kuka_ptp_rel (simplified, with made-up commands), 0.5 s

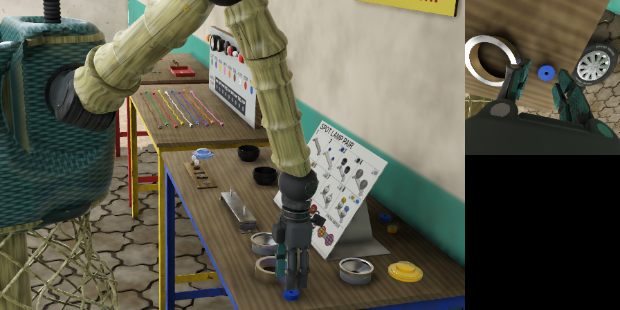R joints 158 46 -34 124 -64 -22 23, 427 -601 51, 0 1 -100, -22 -98 -1, 52. Torso joints 714. Base. Camera -313 -1633 751, 46 83 -31, 88 -48 3

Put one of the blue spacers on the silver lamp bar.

PTP_REL {A1 -1.57, A2 1.71, A3 0.16, A4 -1.38, A5 -1.76, A6 0.52, A7 0.59}
